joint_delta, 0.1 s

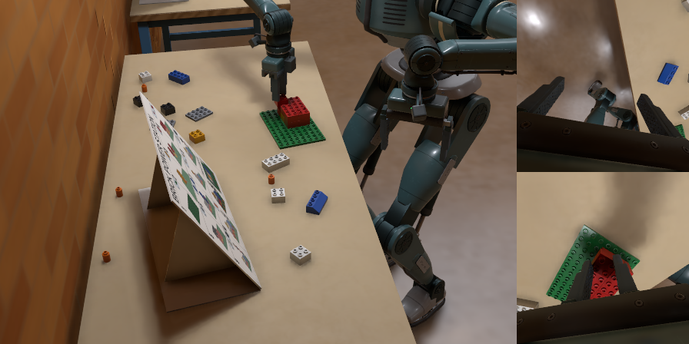R joints 87 53 -108 134 -106 77 146, 307 -179 68, 1 0 -100, -89 -46 -1, 31. L joints 123 80 -118 116 -84 92 -114, 371 379 199, 0 1 -100, 51 -86 -1, 110. Torso joints 331. Base. Camera 1271 1176 977, -45 -69 -58, -82 57 -4

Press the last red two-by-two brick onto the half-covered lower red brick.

R492485500502492501523491 B500500500
